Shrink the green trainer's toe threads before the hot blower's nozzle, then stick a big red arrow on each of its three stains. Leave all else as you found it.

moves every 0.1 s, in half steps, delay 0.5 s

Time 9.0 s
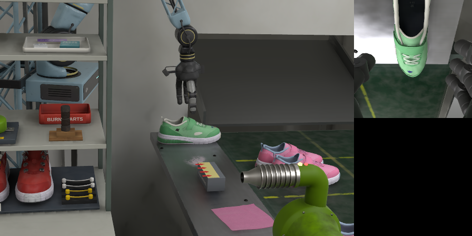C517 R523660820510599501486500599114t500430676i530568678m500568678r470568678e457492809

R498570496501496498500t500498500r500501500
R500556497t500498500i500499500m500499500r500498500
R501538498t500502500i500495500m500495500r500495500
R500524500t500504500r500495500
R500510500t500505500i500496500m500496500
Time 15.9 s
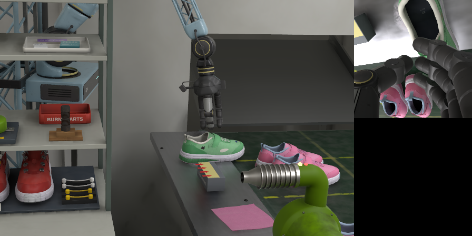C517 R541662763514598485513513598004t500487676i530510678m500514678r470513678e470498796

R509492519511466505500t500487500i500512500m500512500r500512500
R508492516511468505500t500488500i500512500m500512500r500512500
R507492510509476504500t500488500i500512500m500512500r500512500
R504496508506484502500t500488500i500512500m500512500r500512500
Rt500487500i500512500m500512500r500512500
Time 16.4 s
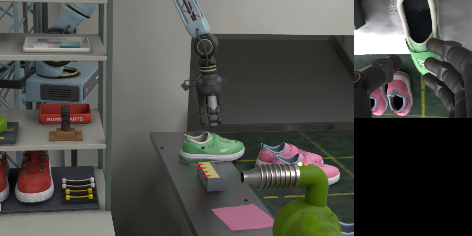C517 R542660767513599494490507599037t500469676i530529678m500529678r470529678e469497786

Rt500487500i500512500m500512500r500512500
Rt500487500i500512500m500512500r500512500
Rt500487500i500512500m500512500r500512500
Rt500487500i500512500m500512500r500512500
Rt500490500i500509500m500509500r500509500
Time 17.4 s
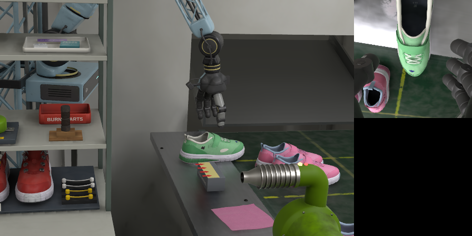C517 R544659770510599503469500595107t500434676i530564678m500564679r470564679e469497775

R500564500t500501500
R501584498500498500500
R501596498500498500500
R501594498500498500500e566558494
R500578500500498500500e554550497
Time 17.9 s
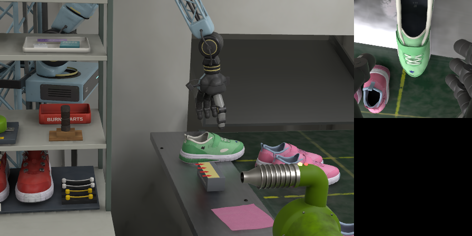C517 R544661770510599503469500595113t500431676i530567678m500567679r470567678e469497775

R499560502t500501500e539540494
R500538500t500504500i500496500m500496500r500496500
R498524499
Rt500504500i500496500r500496500
Ri500496500m500496500r500496500
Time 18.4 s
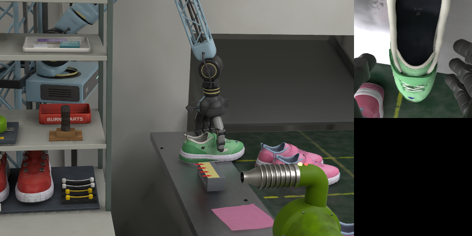C517 R544682770510599504467500594112t500432676i530567678m500567679r470567678e484509772

Rt500502500
R500500500t500502500i500496500m500496500r500496500
Rt500503500i500496500m500496500r500496500
Rt500503500i500496500m500496500r500496500
Rt500504500i500496500m500496500r500501500
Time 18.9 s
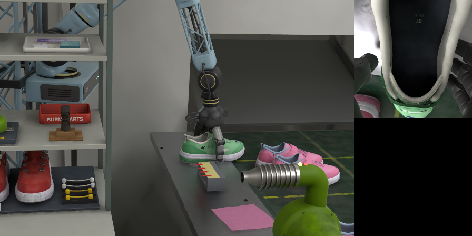C517 R544690770510599504467500594104t500435676i530562678m500563678r470562678e490516771

Rt500504500i500495500m500496500
Rt500504500m500496500
Ri500495500m500496500
Rt500503500i500495500m500495500
Rt500503500i500495500m500501500
Rt500503500i500495500m500501500
Rt500503500i500495500
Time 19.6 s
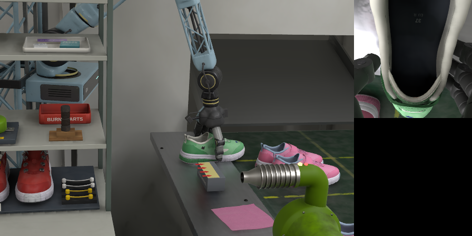C517 R544690770510599504467500594094t500439676i530556678m500556678r470560678e490516771

Rt500505500i500495500
Rt500505500i500501500
Rt500501500
Rt500508500i500495499m500496500r500496500
Rt500516499i500490499m500491500r500491500
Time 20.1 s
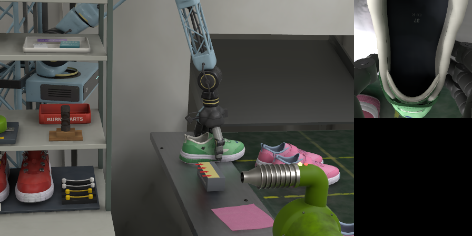C517 R544690770510599504467500594088t500443676i530549678m500554678r470560678e490516771

Rt500524497i500486498m500488499r500488500
Ri500486498
Rt500524496i500483498m500487499r500488500
Ri500482498m500486499
hold
Ri500483498r500489499
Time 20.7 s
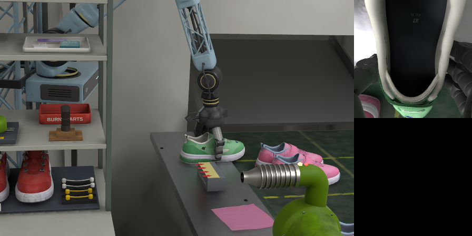C517 R544690770510599504467500594081t500448676i530548678m500553678r470557678e490516771

hold
R500490500
R500474500
R500446500
R500416500
R500398500
R500394500
R500410500e441450517
R501432498e457466516
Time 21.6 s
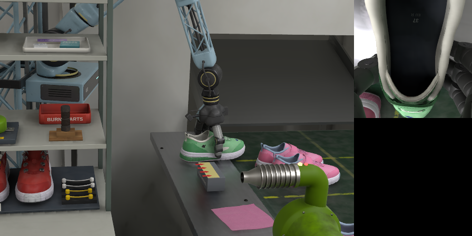C517 R544687770510599504467500594079t500449676i530547678m500552678r470556678e489514772

R500460500
R500482500
R500494500
hold
hold
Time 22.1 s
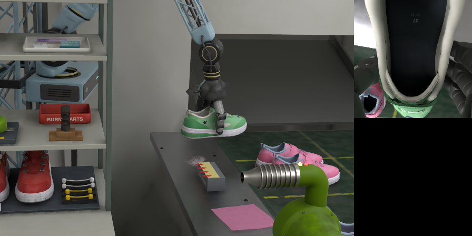C517 R544663770510599504467500594079t500449676i530547678m500552678r470556678e473500774

R502500480498502499500
R508498454497508498500
R515498422492514497500
R515498400491518496500
R517498391491518496500
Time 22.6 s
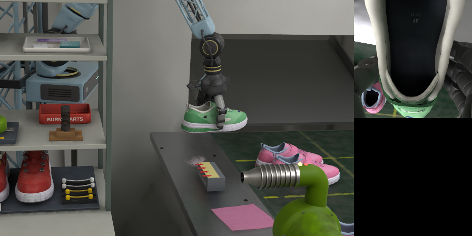C517 R544660770510599504467500594079t500449676i530547678m500552678r470556678e470498775

R516496386491518496500
R512496388489518495500e512512487
R507496384489518495500e513512489
R502494385488518496500e512512487
R501492382488518496500e513512482
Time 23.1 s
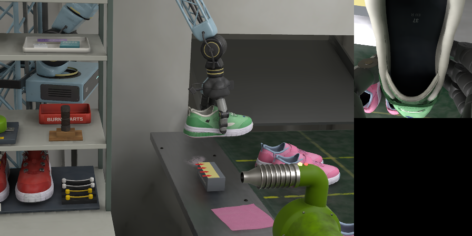C517 R547660754512599498476505597079t500449676i530547678m500552678r470556678e471499773

R497492384486518495500
R494492385486518495500
R488492387487518498500
R484490389487516498500
R482490391487516498500
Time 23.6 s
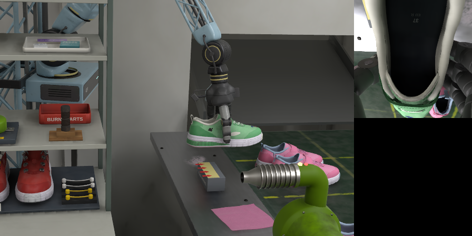C517 R550659724514598487492514599079t500449676i530547678m500552678r470556678e474502767

R481488390487516498500
R478486388487516498500
R472486388487514498500e515518486
R469486389486514499500e517520487
R468484391486514499500e518520486
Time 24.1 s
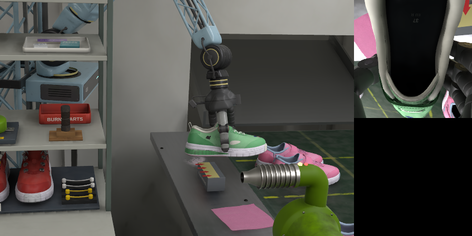C517 R547657694514596475508524597079t500449676i530547678m500552678r470556678e477505762

R467482392484514498500e515520483
R461482393483514500500e515520483
R461480397484512501500e516520482
R458480401484512501500
R457478400484512501500
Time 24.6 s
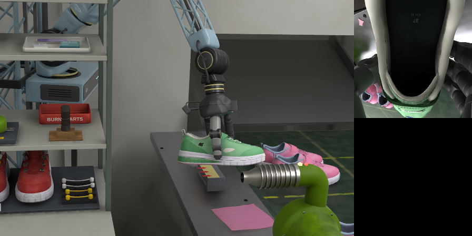C517 R540654665511592463521535592079t500449676i530547678m500552678r470556678e480509756

R454478400483512503500
R452476399483512503500
R451474400483512503500
R450472402482510504500
R449470404482510504500
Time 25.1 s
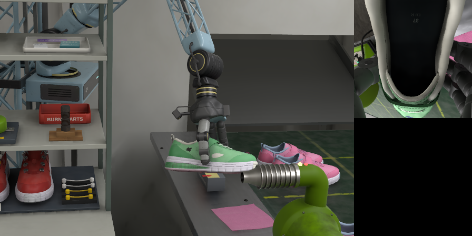C517 R530649638506587450531546583079t500449676i530547678m500552678r470556678e483514750

R447470405482508504500
R446468407481508506500
R447468410481508509500e527544483
R448466408481508509500e528548481
R446464407480506510500
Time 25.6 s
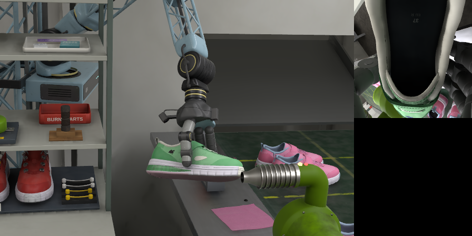C517 R518643612498579439537558573079t500449676i530547678m500552678r470556678e486520744

R446464407477506511500
R451464408476504512500
R455462406477502515500
R460462405476500520500
R469466406474496523500
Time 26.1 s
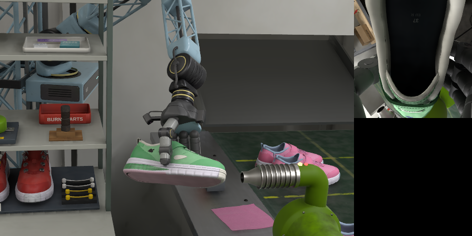C517 R504635588489568428538570561079t500449676i530547678m500552678r470556678e491530737

R488478410474492526500
R501488417476490527500
R513500438481492523500
R515504462487492518500
R512502484492494511500
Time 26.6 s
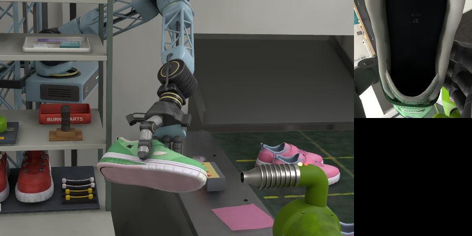C517 R492625563479551417528585545079t500449676i530547678m500552678r470556678e497545729

hold
hold
hold
hold
hold
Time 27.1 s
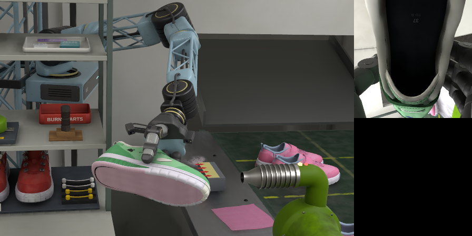C517 R493623546478534409509594533079t500449676i530547678m500552678r470556678e502568722

hold
hold
hold
hold
hold
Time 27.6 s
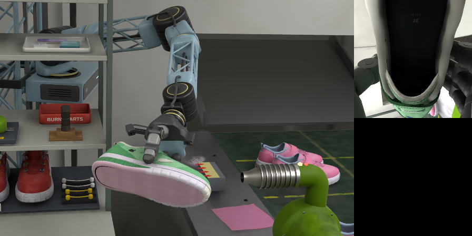C517 R493623546478533408507595532079t500449676i530547678m500552678r470556678e503571722

hold
hold
hold
R493496513504504495500
R487494528507506487500
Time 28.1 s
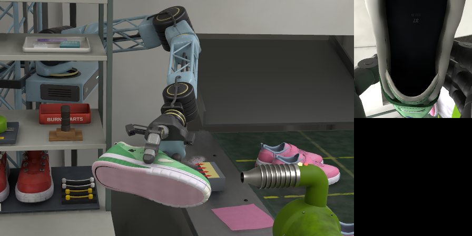C517 R493623546478533408507595532079t500449676i530547678m500552678r470556678e503571722

R485492551512508479500
R490500572519510474500
R506512588524508473500e471390536
R521526597526506474500e467396535
R536534600525502479500e468408534
R545536599526500482500e468418531
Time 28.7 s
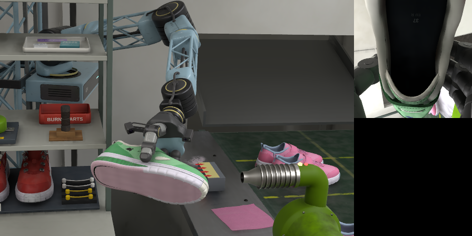C517 R492623550477536410513593534079t500449676i530547678m500552678r470556678e503567723

R550536598525498486500
R551534593523496489500
R553534595520494490500
R554532596520492490500
R556532597520492492500
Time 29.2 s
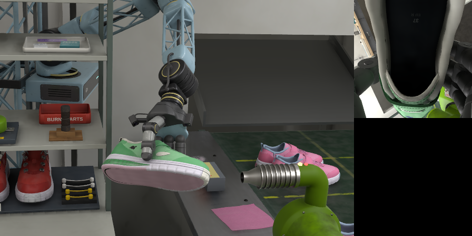C517 R496629573483557420534580550079t500449676i530547678m500552678r470556678e497543732

R554530596520492492500
R555528599519492494500
R553526600519490494500
R552524599518490496500
R550524595517490497500e483474520
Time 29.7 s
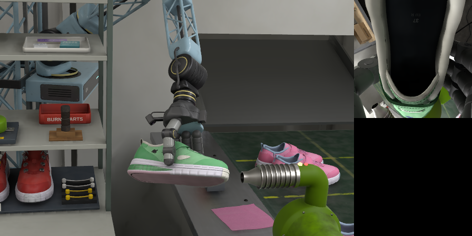C517 R509638597493572431538566564079t500449676i530547678m500552678r470556678e491528740

R547522598517488497500e486476522
R548520601517488497500e483474520
R544518603517488497500e482474519
R544518606516488499500
R540518605516488499500
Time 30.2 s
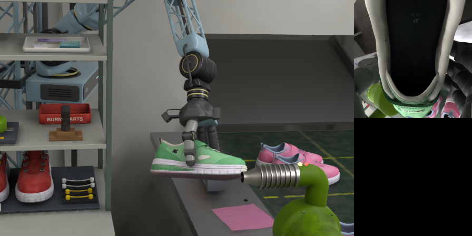C517 R523646622501581442535554576079t500449676i530547678m500552678r470556678e486519746

R538516604516486499500
R534514603514486501500
R533512608514486501500
R530512613514486501500
R521510611514486501500
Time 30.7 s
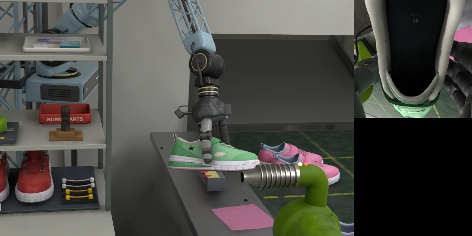C517 R535651649508588454527543586079t500449676i530547678m500552678r470556678e483513753

R505508610513488502500e483478530
R494504611510490503500
R484502614509492501500
R481502615509492501500
R478502615510492503500
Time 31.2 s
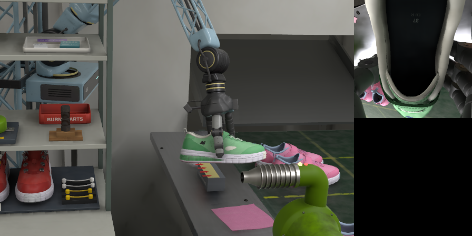C517 R543655677513593466516532593079t500449676i530547678m500552678r470556678e479508758

R482502618509492504500
R481502615509492504500
R482504613508492503500
R481504612509492501500e480484538
R481502615510492503500e480484538
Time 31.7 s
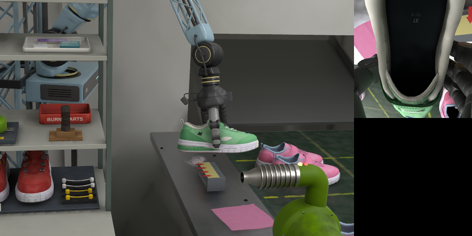C517 R541657706514596475508525597079t500449676i530547678m500552678r470556678e474502768

R480502616510492503500
R481502615509492501500
R481504615508492503500
R482502613509492504500
R482502613510492503500
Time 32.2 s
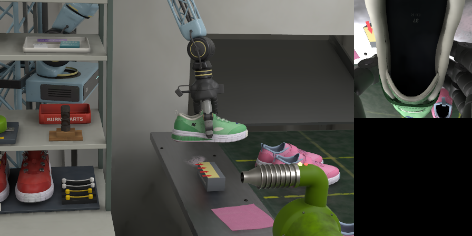C517 R536658735514597482501518598079t500449676i530547678m500552678r470556678e468496778

R482502613510492503500
R481504615509492501500
R482506618509492501500e490498537
R481516612508492503500
R480528609508494503500
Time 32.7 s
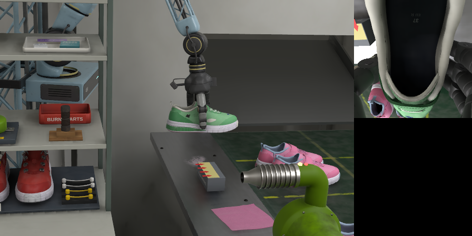C517 R531659765512599490493511599079t500449676i530547678m500552678r470556678e464493788

R484542604506494502500
R484550597504496501500
R487560587504496501500
R487570572
R493580544
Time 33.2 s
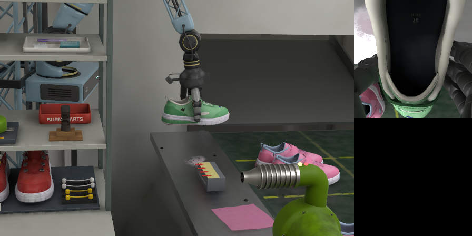C517 R527662794511599498486504599079t500449676i530547678m500552678r470556678e461492797

R496582519503498500500
R499564502
R500538497
R500516500
R500508500
